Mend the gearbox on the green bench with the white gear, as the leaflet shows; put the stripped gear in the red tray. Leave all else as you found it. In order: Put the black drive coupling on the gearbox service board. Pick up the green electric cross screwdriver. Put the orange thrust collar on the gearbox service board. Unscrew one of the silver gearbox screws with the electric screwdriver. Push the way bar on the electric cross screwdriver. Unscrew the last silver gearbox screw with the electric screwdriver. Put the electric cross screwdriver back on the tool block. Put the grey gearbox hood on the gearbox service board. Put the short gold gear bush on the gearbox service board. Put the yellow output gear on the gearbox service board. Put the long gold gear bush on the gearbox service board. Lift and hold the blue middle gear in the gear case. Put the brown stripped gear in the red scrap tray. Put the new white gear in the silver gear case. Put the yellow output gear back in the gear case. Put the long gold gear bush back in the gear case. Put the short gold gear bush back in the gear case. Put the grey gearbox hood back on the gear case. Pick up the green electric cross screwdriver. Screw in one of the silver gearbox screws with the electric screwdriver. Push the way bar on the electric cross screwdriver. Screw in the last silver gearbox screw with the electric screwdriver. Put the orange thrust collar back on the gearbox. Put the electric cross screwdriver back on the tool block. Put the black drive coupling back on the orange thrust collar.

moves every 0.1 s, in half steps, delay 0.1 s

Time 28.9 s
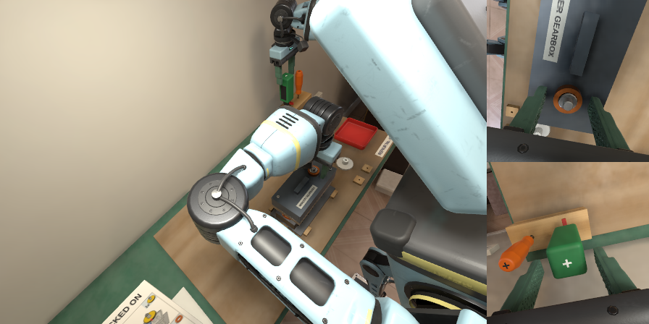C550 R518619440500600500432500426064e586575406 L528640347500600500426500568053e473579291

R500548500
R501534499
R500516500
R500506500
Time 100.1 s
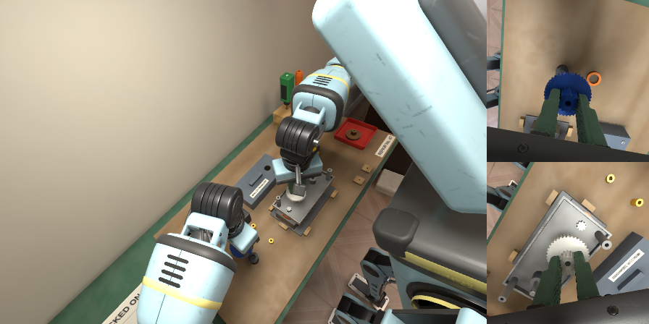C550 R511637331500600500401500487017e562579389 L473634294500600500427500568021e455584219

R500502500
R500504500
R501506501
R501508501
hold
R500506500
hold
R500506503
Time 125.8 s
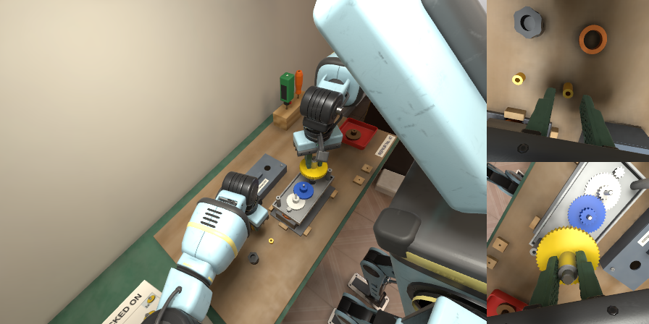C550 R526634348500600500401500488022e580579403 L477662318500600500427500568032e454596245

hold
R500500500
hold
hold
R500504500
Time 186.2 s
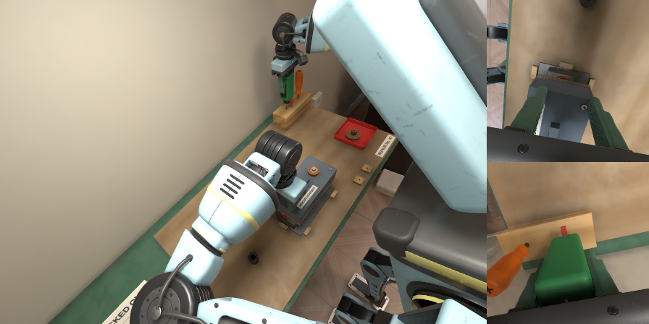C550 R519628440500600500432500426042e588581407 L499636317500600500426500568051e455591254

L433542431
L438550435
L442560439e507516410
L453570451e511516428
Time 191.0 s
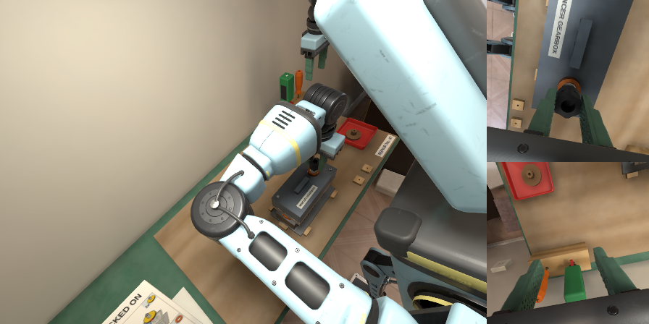C550 R540602417500600500432500426064e613570412 L528632346500600500426500568029e474586292

hold
L500500500
L500504500
L499508501
L499512501
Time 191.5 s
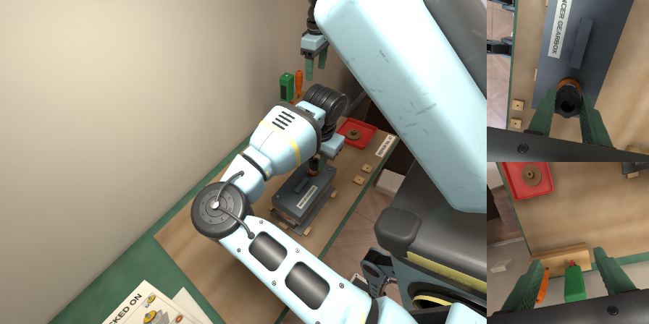C550 R540602417500600500432500426064e613570412 L528632346500600500426500568029e474586292

L500512500
L500510500
L500510500
L500514500
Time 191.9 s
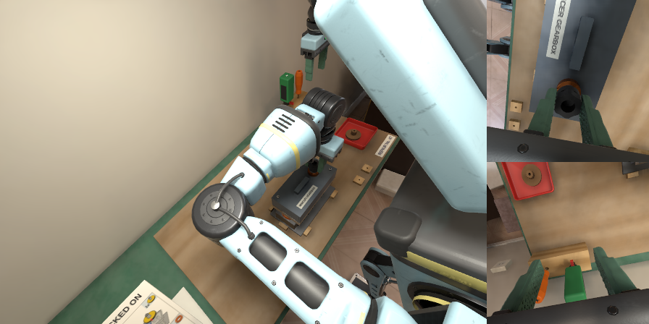C550 R540602417500600500432500426064e613570412 L528635346500600500426500568029e473587292

R500500500 L500516500
L500520500
L500522500
L500522500
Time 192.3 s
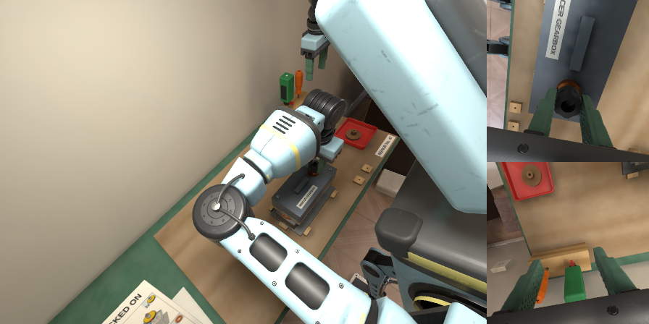C550 R540602417500600500432500426064e613570412 L528636346500600500426500568029e473588292

hold
hold
L500508500
L500502500500502500521
hold
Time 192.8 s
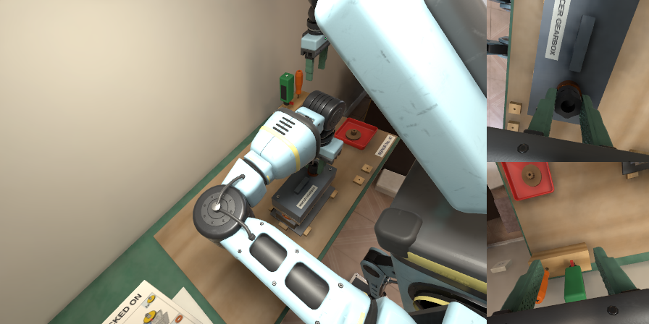C550 R540602417500600500432500426064e613570412 L528637346500600500426500568029e473589292

L500502500500500500500
hold
L500498500
L500490500
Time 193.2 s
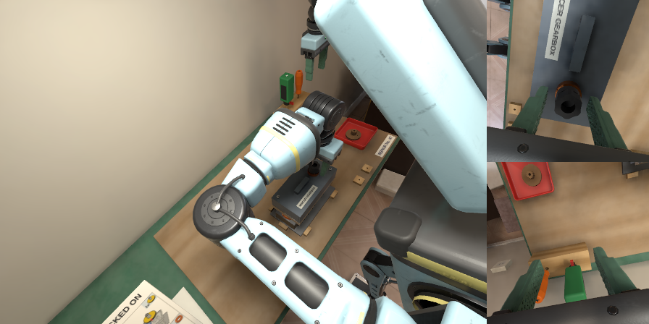C550 R540602417500600500432500426064e613570412 L528637346500600500427500568050e473589292

L500482500
L500470500
L497460497
L488456487
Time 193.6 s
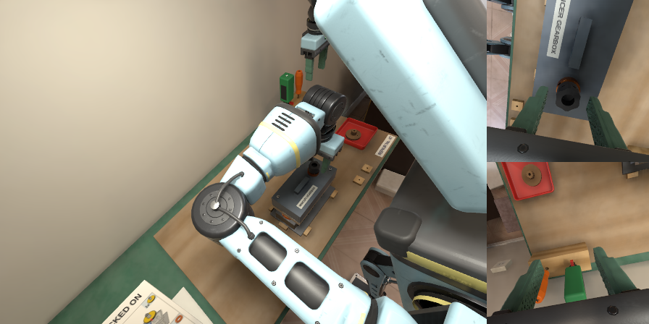C550 R540602417500600500432500426064e613570412 L528632346500600500427500568050e473587292

L470454473
L449456452e460464444
L432458437e449450417
L424460431
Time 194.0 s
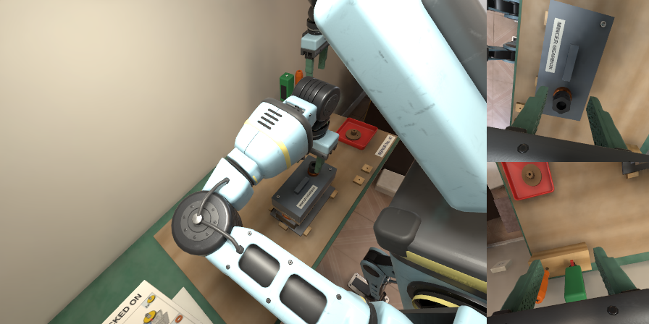C550 R540602417500600500432500426064e613570412 L519622339500600500427500568050e469581285

L431462436
L449474452
L468484470
L485494486
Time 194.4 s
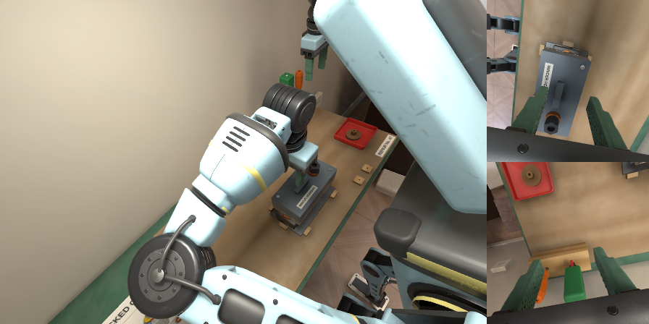C550 R540602417500600500432500426064e613570412 L506615327500600500427500568050e460576268

L494498497
hold
L500500500
hold
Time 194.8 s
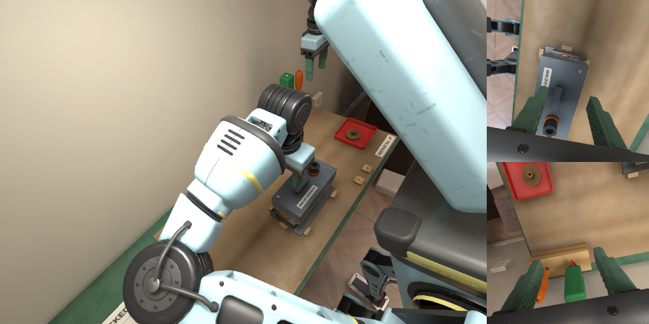C550 R540602417500600500432500426064e613570412 L505614326500600500427500568050e459576265

hold
hold
hold
hold
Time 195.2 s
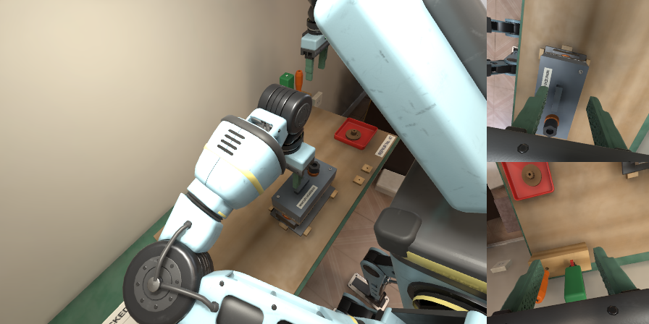C550 R540602417500600500432500426064e613570412 L505614326500600500427500568050e459576265

hold
hold
hold
hold
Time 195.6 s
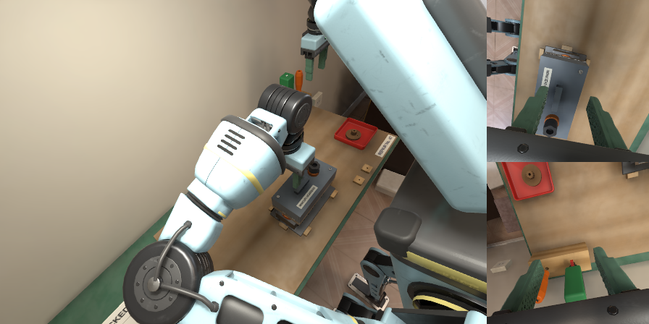C550 R540602417500600500432500426064e613570412 L505614326500600500427500568050e459576265

done
